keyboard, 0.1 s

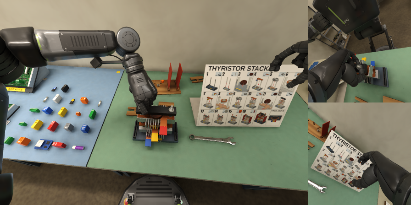R 404 246 302, 0 100 0, 0 0 100, 62, tips 15 8 124, 23 85 125, 6 85 126, -10 41 66, -21 39 59. L -46 365 255, 3 100 -6, -43 7 90, 5, tips 21 -32 106, 18 -60 108, 6 -45 62, -10 -42 56, -22 -42 51. Base. Head 0 48. Camera 563, 0 79 62, 100 0 0

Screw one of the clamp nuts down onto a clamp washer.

R> d1 L> d1 w1 x1 thumb 0 1 0 index 1 -2 0
